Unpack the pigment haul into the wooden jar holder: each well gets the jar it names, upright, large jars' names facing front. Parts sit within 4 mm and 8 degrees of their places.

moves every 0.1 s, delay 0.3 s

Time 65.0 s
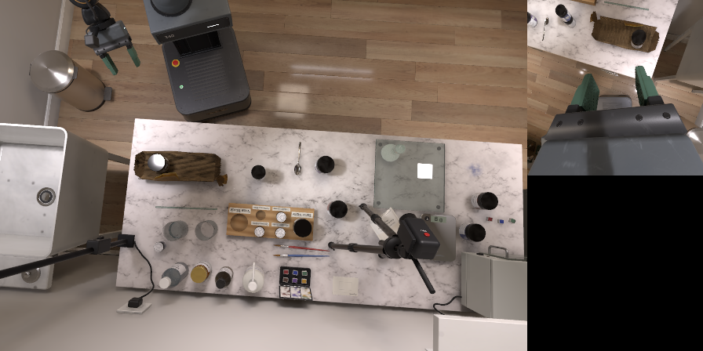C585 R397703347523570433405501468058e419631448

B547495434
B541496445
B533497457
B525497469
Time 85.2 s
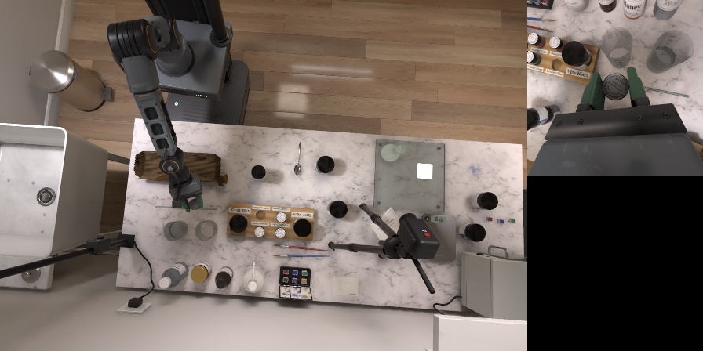C585 R442756249522566428404500471037e417674353

R551503498500507500500
R550507492500507500500
R547513484500505500500
R544518480499504500500
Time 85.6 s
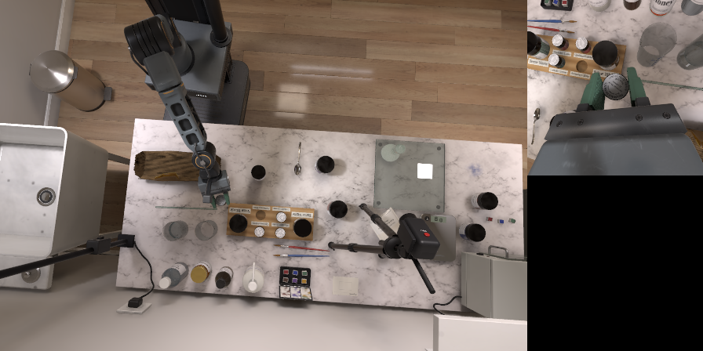C585 R465756252517566427403500478037e426675354

R540524477
R535528477
R527530481500500499500
R520530486
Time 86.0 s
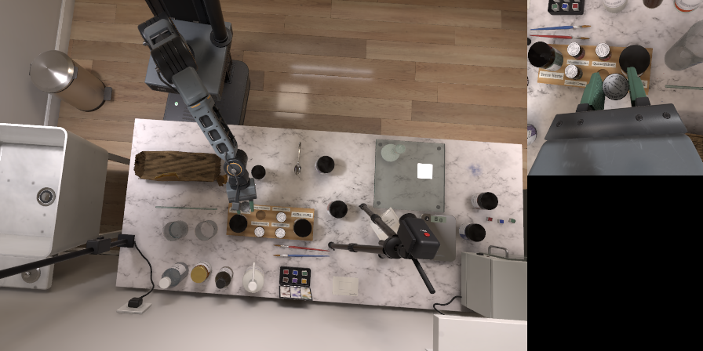C585 R485763246511566425401500485037e439686347

R511525491
R504520496
R500511499
hold
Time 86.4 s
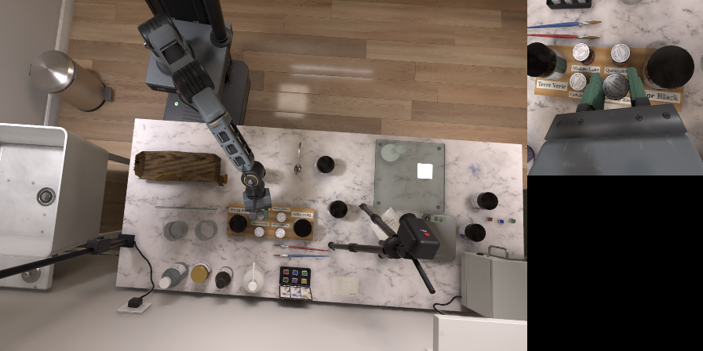C585 R496776239511566426401500486037e448703339

hold
hold
hold
R500501500
R499503500
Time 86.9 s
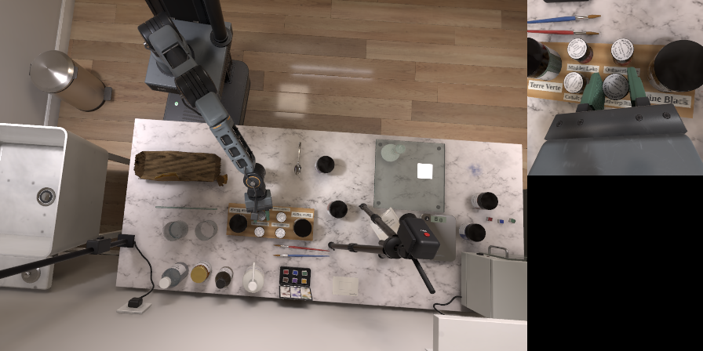C585 R496780238511566425401500485037e449707338

R499505500
R499506500
R500506500
R500505500
R500505500
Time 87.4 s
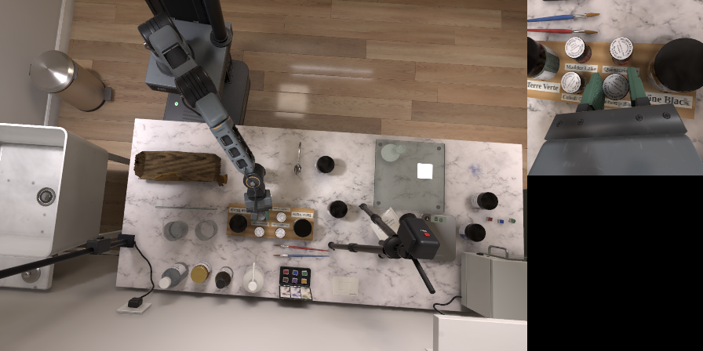C585 R496782238511566425401500485037e449708337

R500505500
R500505500
R500504500
hold
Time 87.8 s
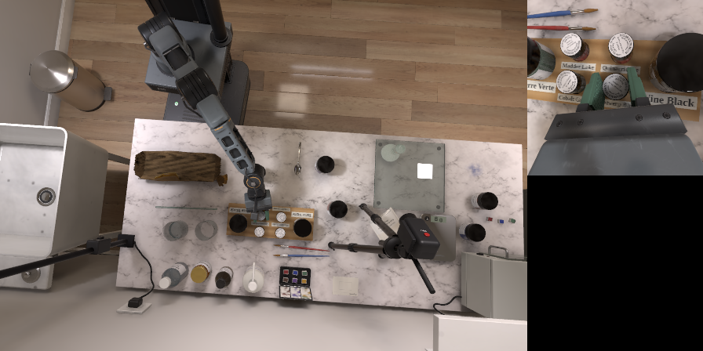C585 R496784238511566425401500485037e449709337

hold
R499501500501500500521
hold
hold
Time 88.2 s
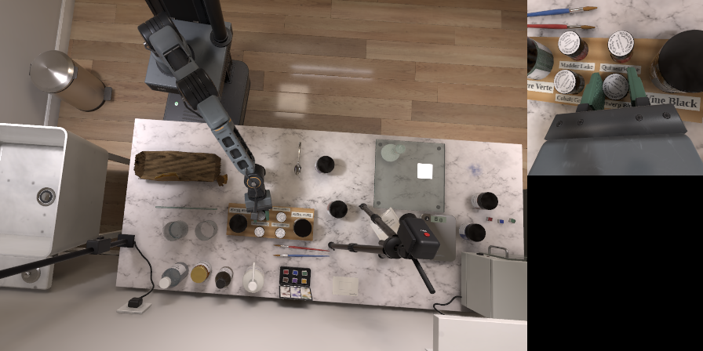C585 R496785238511566425401500485037e450710336

hold
hold
hold
hold
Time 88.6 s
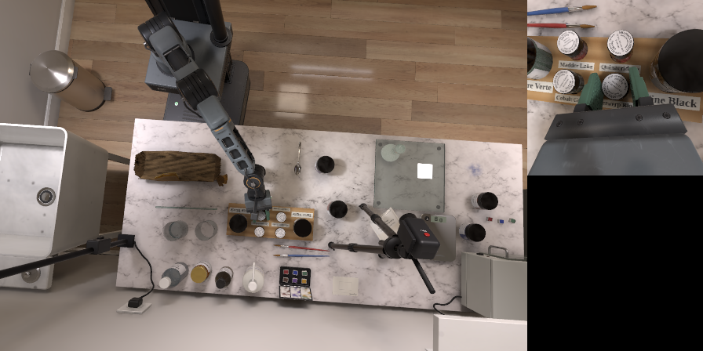C585 R496786238511566426401500485046e449710336

hold
R500490504
R498478508499501500500
R495466508499501499500
R490460505499502498500
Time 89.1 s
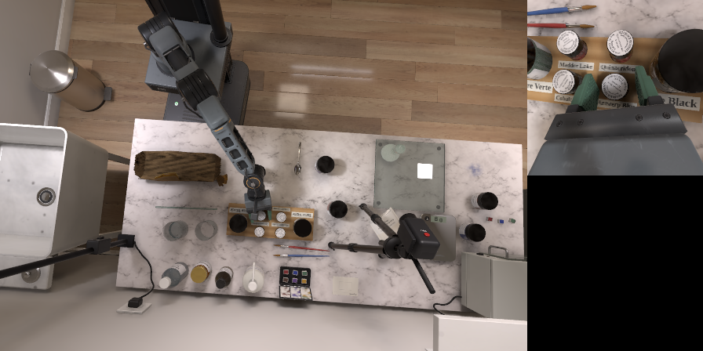C585 R496786238511566426401500485058e449710336

R485456501498503496500
R482455500498504495500
R479457504498504496500
R479461511498503497500
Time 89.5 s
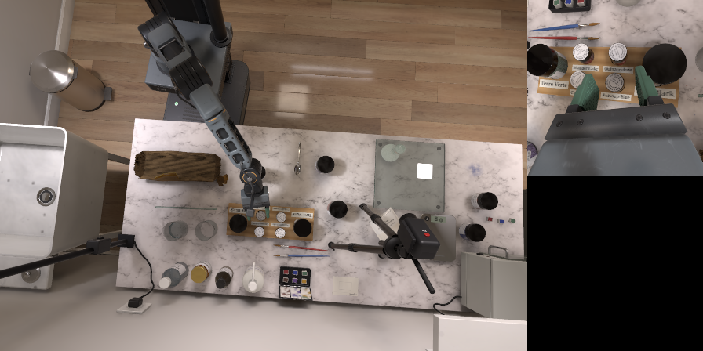C585 R493770241511565424401502488058e447700341

R483475526500501500500
R487492539502499503500
R492504542503497505500
R495510539503496505500
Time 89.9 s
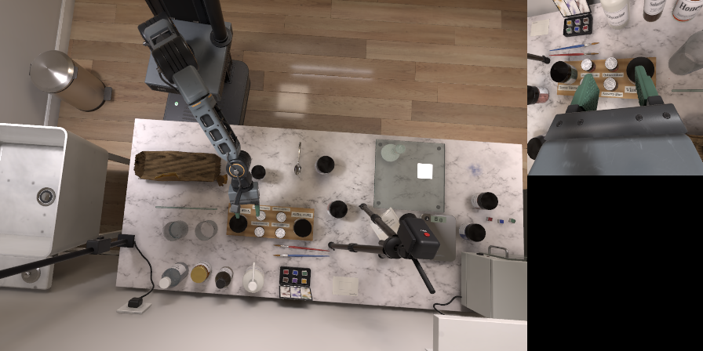C585 R484753244511562422401508492058e440687347

R497511532502496504500
R498509525502497503500
R499506514
hold
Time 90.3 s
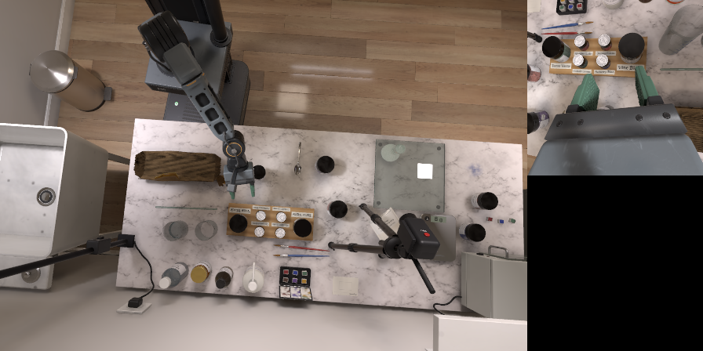C585 R481754261510565425401502488058e436676358

hold
R500500500
hold
hold
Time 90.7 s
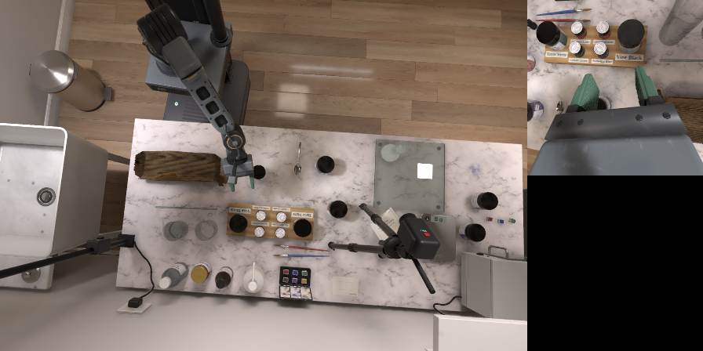C585 R480756266511566426401500486058e435674361

hold
hold
hold
hold
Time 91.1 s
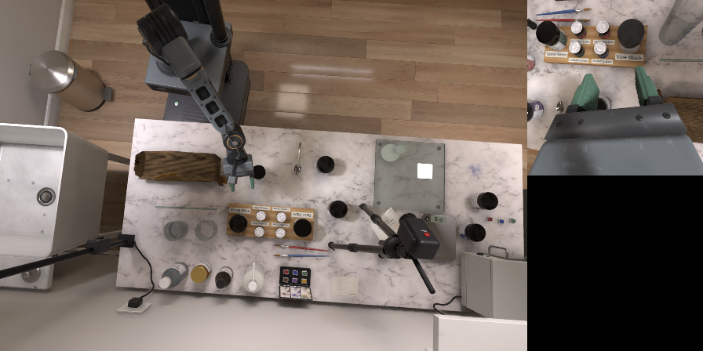C585 R480756266511566426401500486058e435674361

hold
hold
hold
hold
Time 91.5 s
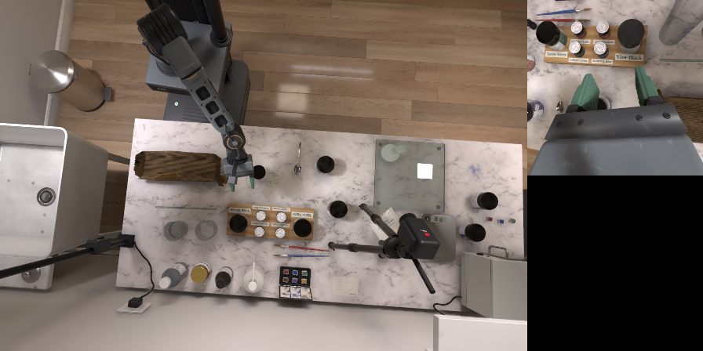C585 R480756266511566426401500486058e435674361

done
